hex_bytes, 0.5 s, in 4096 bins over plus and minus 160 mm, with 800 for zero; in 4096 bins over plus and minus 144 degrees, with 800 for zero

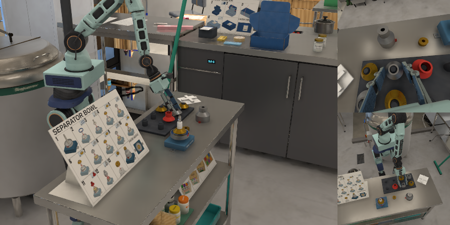R 29 819 1852, 52 84 -15, -27 -1 -96, 58. Base. Camera 864, 0 41 91, 100 0 0

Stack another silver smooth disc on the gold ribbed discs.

A2B91353D7EE80381DA34800800800
